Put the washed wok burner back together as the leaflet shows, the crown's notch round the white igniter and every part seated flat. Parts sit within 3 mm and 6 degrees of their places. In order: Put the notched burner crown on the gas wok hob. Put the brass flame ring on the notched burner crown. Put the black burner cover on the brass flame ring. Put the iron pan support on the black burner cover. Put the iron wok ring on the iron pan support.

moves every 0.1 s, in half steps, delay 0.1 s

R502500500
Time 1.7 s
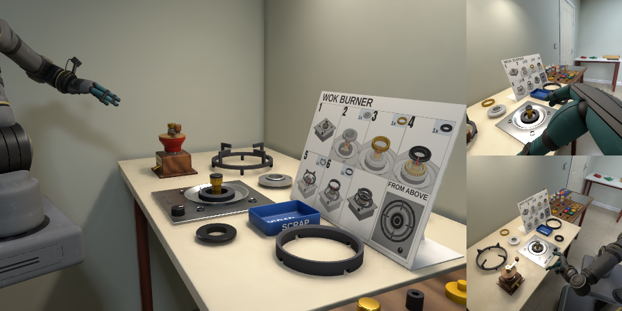C513 R413527529569562537556486418081t513490603i518589604m503590605e369482457

Rt500499500i500502500
Rt500493497i500508496m500505498
R504498499t499487493i500515491m500512493
Rt500483489i500517489m500517489
Rt499486489i500516488m500516488
Ri500510491
Rt499496496i500506493
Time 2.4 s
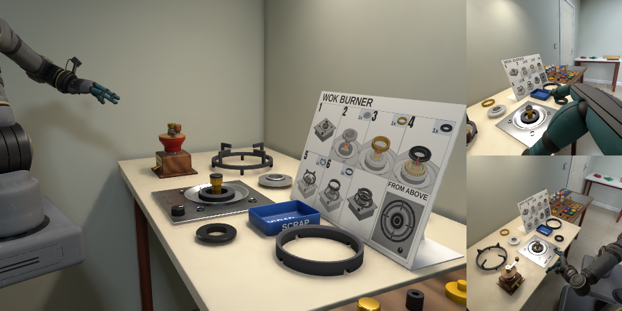C513 R413527529569562537556486418081t512471592i518606595m503608593e369482457

Rt501498498
hold
B504501496
B514505487
B529510474
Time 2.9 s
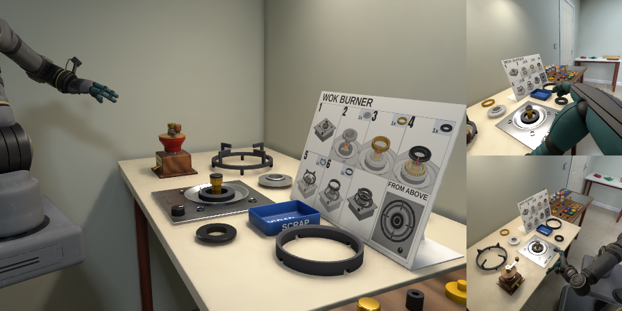C513 R414526529570562537555487418081t512469589i518610590m503611591e371482459

B542514463
B552516454
B557517449
B557517448
B554516451
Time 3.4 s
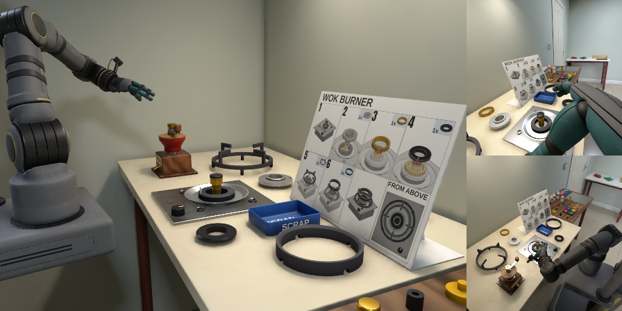C513 R446527544574562525542486410081t512469589i518610590m503611591e393482482

B547515458
B536512468
B521507480
B508502492
hold
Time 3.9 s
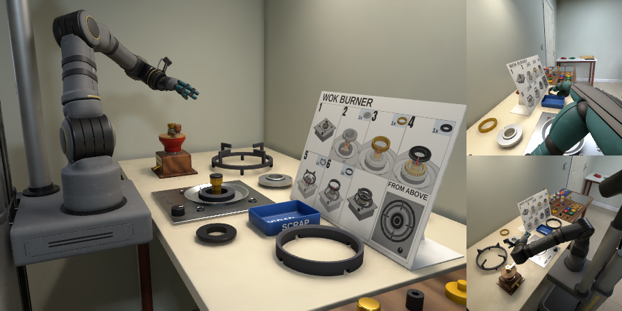C513 R472527551577562516531486406081t512469589i518610590m503611591e408482493

hold
hold
hold
hold
hold
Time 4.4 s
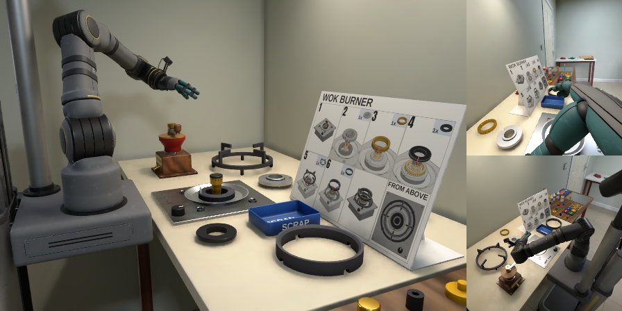C513 R470527550577562516531486406081t512469589i518610590m503611591e408482493

hold
R506500501
R515502503498496498500
R528504508496492499500
R544506513493488497500e513502511
R557508518491486496500e518504514
R572512521488482494500e522506518
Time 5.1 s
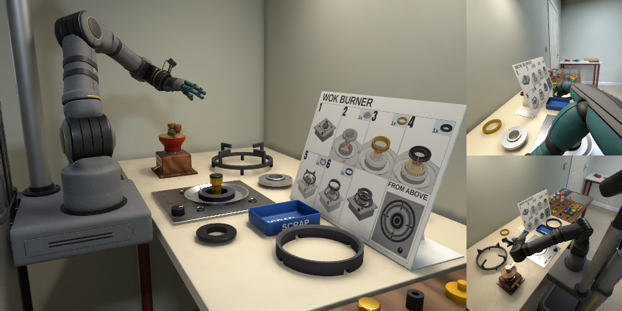C513 R477528553577561519536482408081t512469589i518610590m503611591e409483495

R583516524485476495500e527508521
R594520524481472496500e533508521
R604528524477470499500e542508521
R613536520471466500500e548510522
R618544516468462503500e555512518
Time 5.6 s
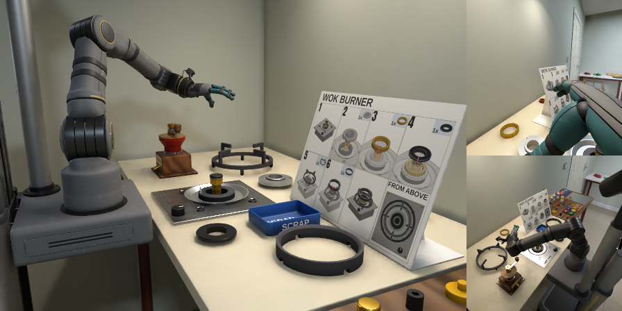C513 R498533559574563524553467422081t512469589i518610590m503611591e417485501

R621554510464460506500e562512513
R621564501463458510500e570514509
R619576492462456513500e576514501
R613586481461452517500e580514492
R604594470460450521500e582514484
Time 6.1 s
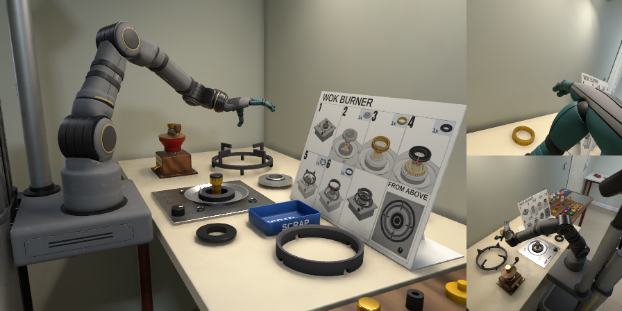C513 R524549559560576525577454455081t512469589i518610590m503611591e433488503

R593598459463450525500e584516473
R580600447465450526500e584516465
R566598440467446528500e582516453
R552588447468434530500e576518448
R532566470469420525500e565518451
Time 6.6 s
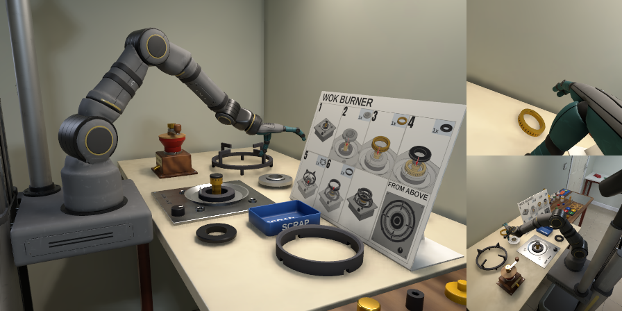C513 R541572548533592520594466503081t512469589i518610590m503611591e452492495

R513538495469408519500
R495516507472404512500e537514471
R485504505475406508500e529514475
R480500494479412505500e526512478
R478498484480418504500
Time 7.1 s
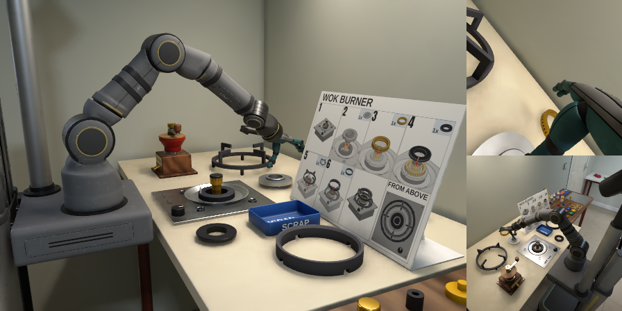C513 R540577548510599514570483570081t512469589i518610590m503611591e460496488

R476496475482426504500
R477498468484434504500
R476496466486444503500
R480496468490454502500
R485496471492464502500
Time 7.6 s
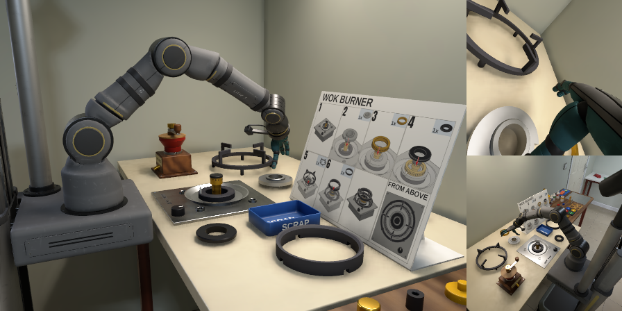C513 R534577541504600505527494596081t512469589i518610590m503611591e464498484

R488498476495472503500
R493498485497482503500
hold
hold
hold
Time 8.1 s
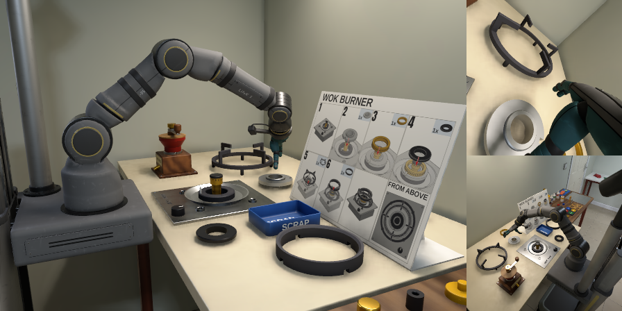C513 R533576538502600503514497599081t512469589i518610590m503611591e465498483

hold
hold
R502498498
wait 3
R497522495500496498500t500501501i500498501m500498501
R492546490500494498500t500503503i500499500m500499500
R491562488500494500500t500507504i500495503m500497501
R494560491t500501501i500499502m500498502
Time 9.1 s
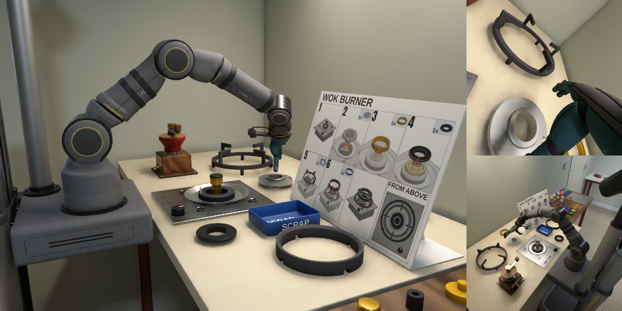C513 R532581537502600502512497599081t512471591i518609590m503609591e467500482

R499550496500498500500t500503502i500499501m500500501e514520507
R500540498t500512507i500492504m500495502
R500524500t500501501i500499501m500499501
Rt500506504i500494504m500496502
Rt500510505i500492504m500496502
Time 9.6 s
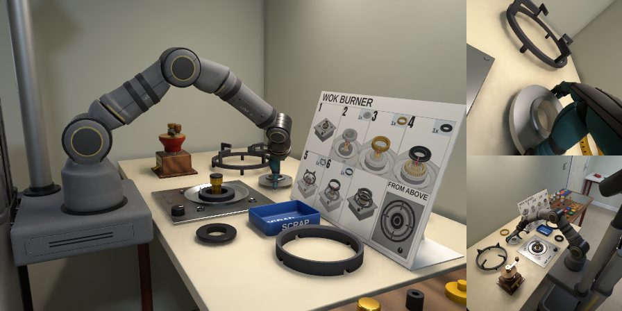C513 R532591536502600502511497599081t512477595i518604594m503606594e469503483

Rt500506503i500495502m500497501
Rt500502501i500497502m500498502
hold
R500500498t501503502i500496503
Rt501504502i500494503m500497502
Rt501506502i500493503m500496502
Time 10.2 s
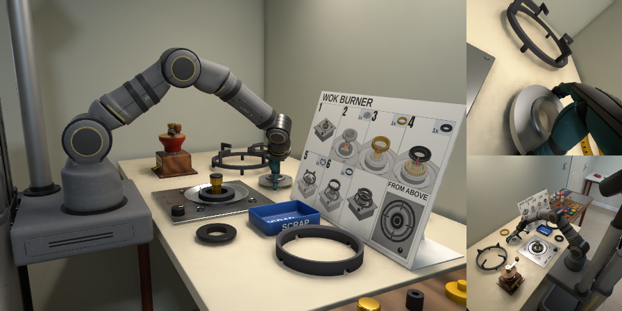C513 R531591536502600502511497599081t513482599i518600597m503601597e469503483

Rt500506502i500493503m500496502
Rt500507503i500493504
Rt500507503i499493504m500497502
Rt500509503i499492504m500496502
Rt500510504i499490504m500495502
Rt500510504i500490504
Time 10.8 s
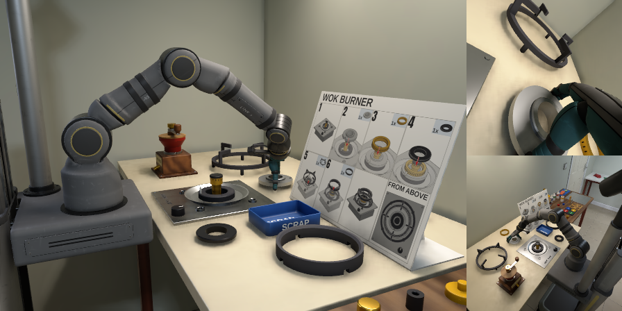C513 R531591536502600503511497599081t512485600i517597599m503597600e469503483

Rt500511504m500496502
hold
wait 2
R500476498498502500500
R499448494498506500500
R497420486498518500500
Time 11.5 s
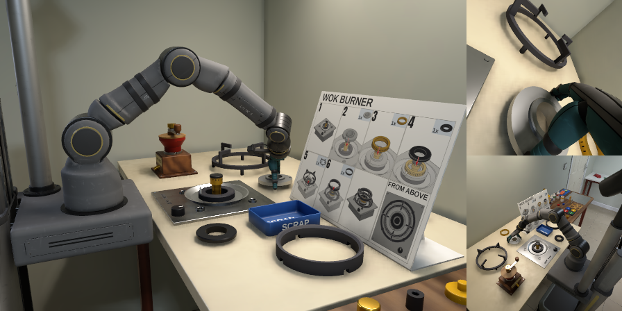C513 R531587536502600502512497599081t512485600i518597599m503597601e467501483

R494410475500530500500
R493414467500538500500
R491422461500542500500
R491428461500544500500
R491430461500546500500
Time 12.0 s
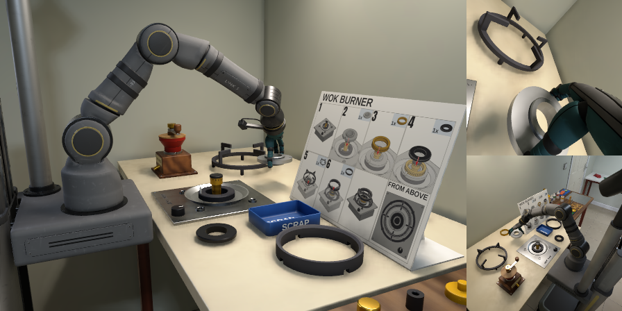C513 R530569529503600501539498592081t512485600i518597599m503597601e454488480

R491430461500546500500
R491434459500546500500
R493440459500544500500t501511503i499492503m500495501
R493448459500544500500
R494456456500544500500
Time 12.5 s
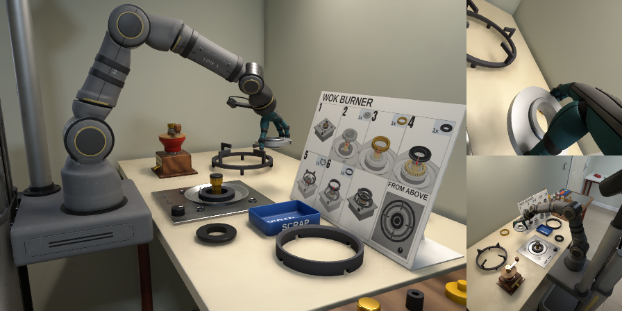C513 R528555520504600501569497572081t513485600i518597599m503596601e440480477

R496464456498546500500
R498472453498546500500
R500480453500546500500
R499490449500546500500
R501498449500546500500
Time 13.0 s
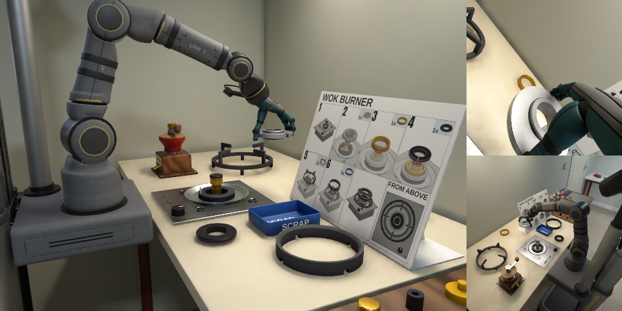C513 R527550509504600499590497543081t513485600i517597599m503596601e432478474

R502508446500546500500
R504516446500546500500t499510503m501495501
R506522443500546500500
R504528444500546500500
R502532446500546500500
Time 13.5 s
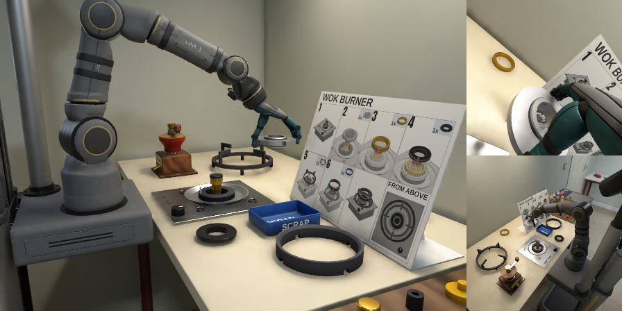C513 R527553497503600498600497509081t513485600i517597599m504596601e430477473

R499534451500544500500
R496532456500546500500
R492530463500546500500
R483528471500546500500
R477524479500546500500
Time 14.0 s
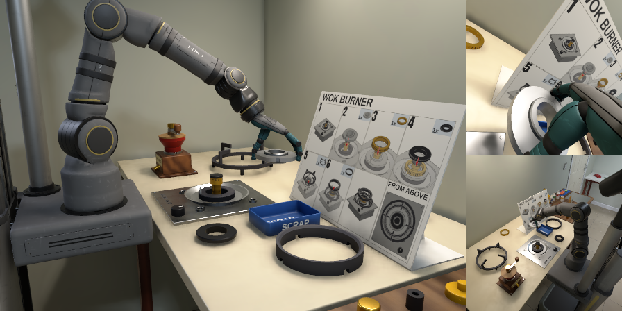C513 R526561487502600497596497474081t513485600i518597599m504596601e432478476

R472520486500546498500
R466518495500546500500
R462514502500546500500
R455510510500546500500t498510503i499493503m500495502
R449508518500546500500
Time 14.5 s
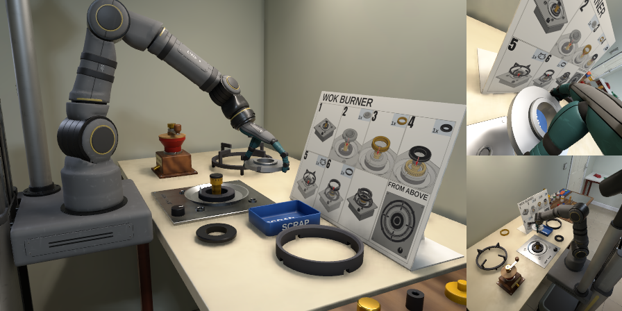C513 R518565486501600497581497441081t513485600i517597599m504596601e431478478

R442506525500546500500
R436502533500544500500
R433500538500544500500
R431498540500546502500
R432498542500546502500
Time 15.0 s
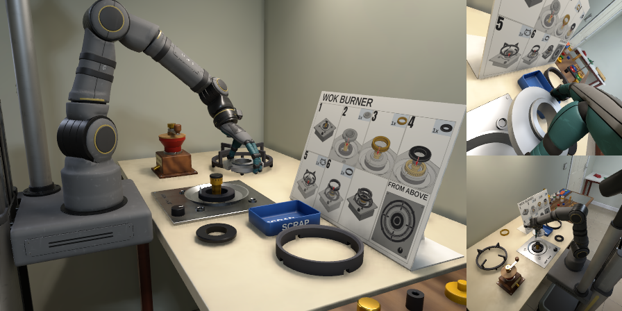C513 R503566494501600496555496417081t511485600i517597599m503596601e429478481

R430500542500546502500t501510503i500494502m501494501
R432504542500542500500
R442512535500538502500e495510532
R455518527500530502500
R473514516500518502500
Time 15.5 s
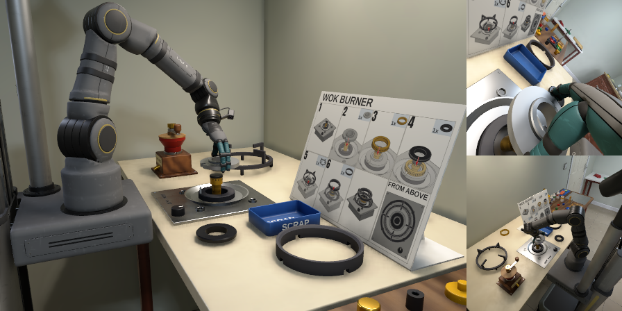C513 R489568502499600496527497404081t513485600i518597599m504596601e428480487

hold
hold
hold
R504520501496498501500
R507542505494498501500
R507562505
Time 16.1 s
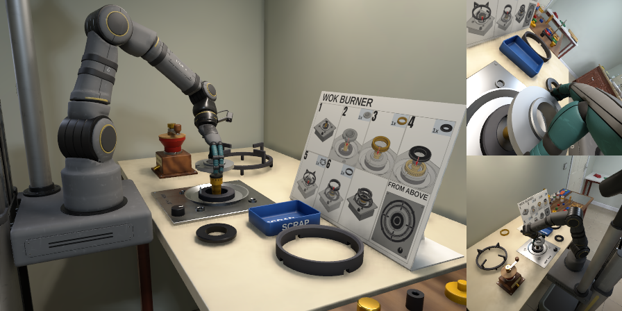C513 R488571504499600495524496403081t513485600i518597599m504596601e429482491

R505566503
R502560500
R502546498
R502532498
R502522498
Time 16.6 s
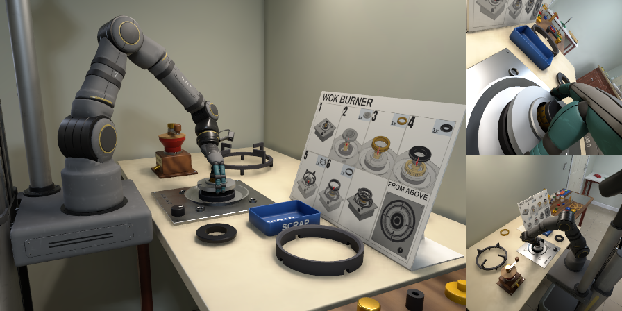C513 R488584504498600493524494403081t513485600i518597599m504596601e433486499

R500512498
hold
hold
hold
R502498500
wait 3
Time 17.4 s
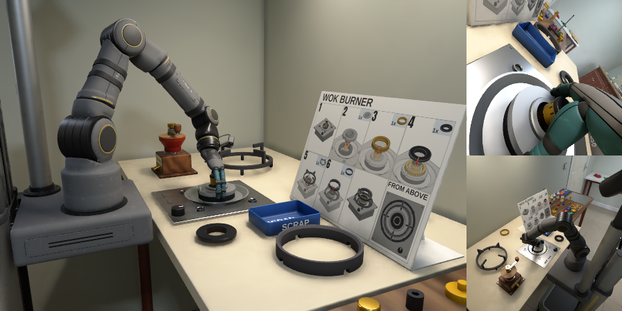C513 R488586504498600494524494403081t513484600i518598599m504597601e433487500

R500500498t499506502i500497502m499496501
Rt500501500i500499500m500499500
Rt500499500i500500499m500501500
R502500500t499498499i500501499m500501499
Rt500498499i500502499m500502499
Rt502497499i500503499m500503498
Rt499497498i500503498m500503498
Rt498497498i500501499
Rt498498498m500502499
Rt501498498m500501499
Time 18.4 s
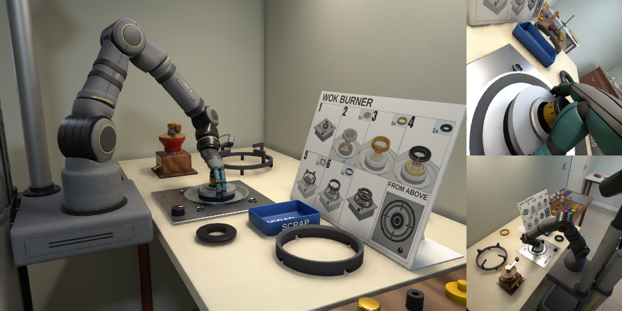C513 R488586504498600494524494403081t512479597i518601596m504601598e433487500

Rt501498499
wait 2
R502470500500498498500t500503502i500498502m500496503
R507440503501496496500t500505503i500497502
R525420511504490489500i500496503m500495503
R546422522506482480500t500503502i500496503m500495503
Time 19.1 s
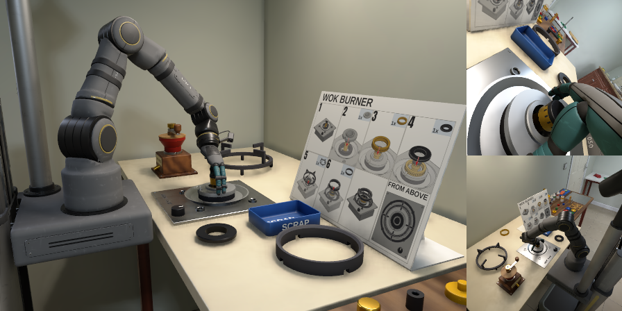C513 R489580505500600494526494404081t513480598i518599598m504598600e431484495

R562434531508476472500t500502501i500496502
R569444536509472469500i500496502
R574454537511470469500t500502501
R579458540513468468500t500500501i500501499
R585462542514466470500t500505502i500497501m500497501
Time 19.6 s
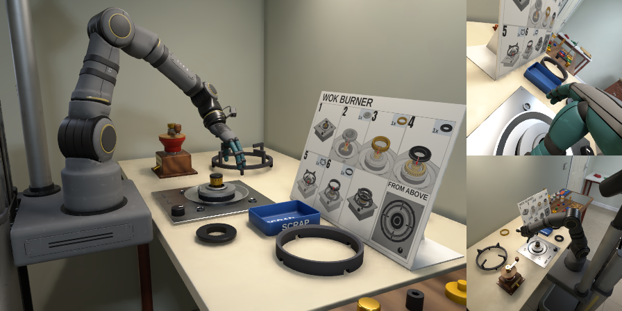C513 R504566512522598503543493410081t513484600i518594601m504594603e429481491

R590464545512464473500t500501500i500500501m499500500
R599472549507462478500t500501500i500500501m500501500
R606478554504460481500
R613488557500458484500
R617498558499458488500
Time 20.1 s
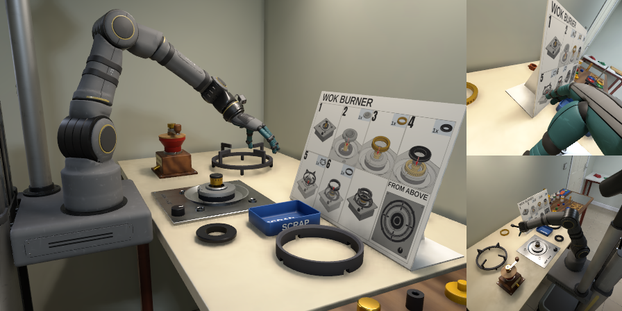C513 R526559524536592518566489425081t512485601i518594602m504594603e433484496

R619512557498458492500
R619524557500458498500
R617534556501458504500
R615544556502460510500
R610554553503462512500
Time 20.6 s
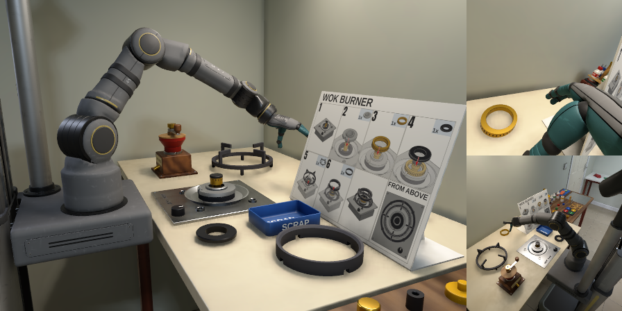C513 R552563538530591528586487450081t512485601i518594602m504594603e453497501

R603562549503464514500
R579566533505472511500
R553564519504482507500
R526546508
hold
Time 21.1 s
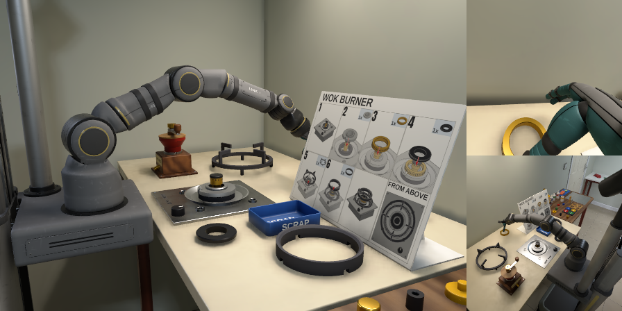C513 R570577546515593534595495470081t512485601i518594602m504594603e471518498

hold
hold
R495526497
R491552496502498502500
R489564496
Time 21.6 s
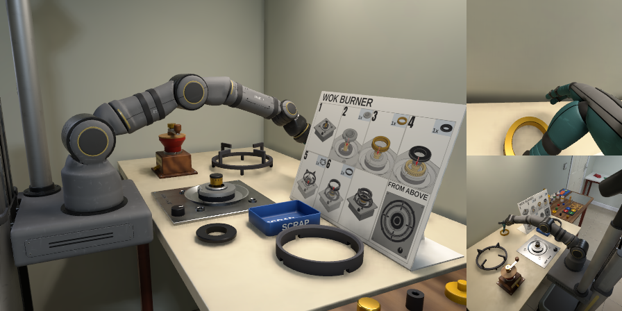C513 R570581547515593534595495471081t512485601i518594602m504594603e471519498

R493552497
R498530498
R500514500
hold
hold
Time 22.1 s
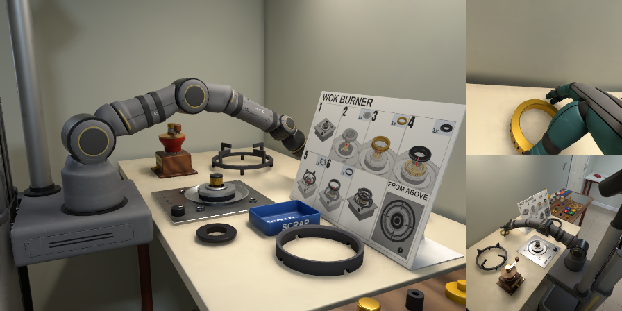C513 R569590547514592535596496471081t512485601i518594602m504594603e472522499

hold
R500498498t500505503i500493503m500494502
Rt500510503i500488503m500488502
Rt500511503i500488503m500488502
Rt500510502i500492501m500493501
Rt500495499i500498501m499494501
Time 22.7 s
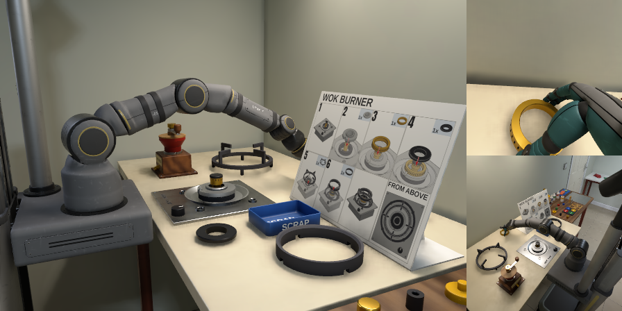C513 R569589546515592535596496471079t512493604i518583605m504585605e471521499

Rt501502500i500493501m499496500
Rt501520503i499482502m499491501
Rt502538500i499474500m500487500
Rt502541499i499472499m500486500
Rt502544499i499468496m500481498
Rt502545499i499467496
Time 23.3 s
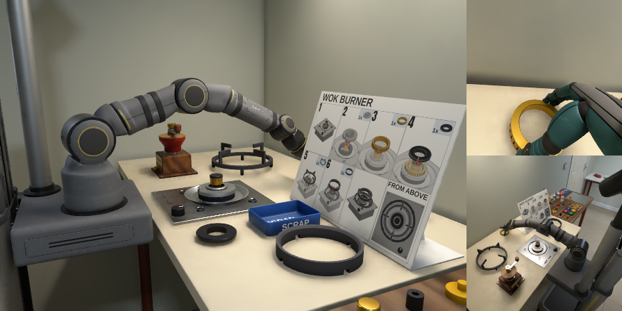C513 R569589546515592535596496471076t513493604i518581605m504582605e471521499

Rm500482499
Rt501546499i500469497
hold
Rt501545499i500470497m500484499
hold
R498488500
